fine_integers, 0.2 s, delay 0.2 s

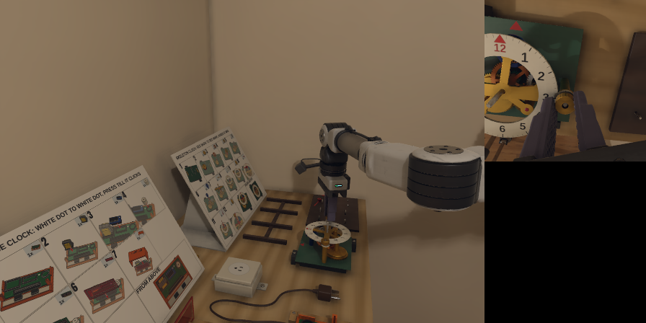R 761 -69 890, 0 -1 -100, 51 -86 1, 19. Base. Camera 570 791 1305, 45 -84 -29, -88 -47 -2
76119,-6851,89015,30246,8215,20,1885,0,0,0

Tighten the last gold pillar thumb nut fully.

76026,-6791,88908,30757,-5941,19,909,-2,-2,-1
